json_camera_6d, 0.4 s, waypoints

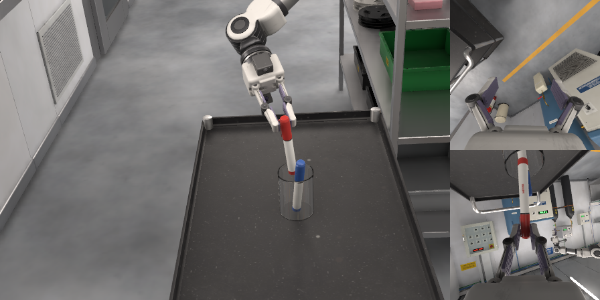R 106 -56 1149, 29 81 -51, 95 -30 7, 19. L 509 119 567, 9 85 51, 66 34 -67, 96. Camera 1613, -8 -85 -51
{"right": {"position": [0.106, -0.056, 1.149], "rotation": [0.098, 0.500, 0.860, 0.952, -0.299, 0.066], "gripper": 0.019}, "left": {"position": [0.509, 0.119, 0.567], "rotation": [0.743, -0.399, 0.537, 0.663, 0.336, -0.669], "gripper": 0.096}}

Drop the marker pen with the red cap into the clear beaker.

{"right": {"position": [0.109, -0.013, 1.184], "rotation": [0.097, 0.497, 0.863, 0.953, -0.296, 0.063], "gripper": 0.001}, "left": {"position": [0.510, 0.119, 0.566], "rotation": [0.744, -0.398, 0.537, 0.663, 0.337, -0.668], "gripper": 0.096}}
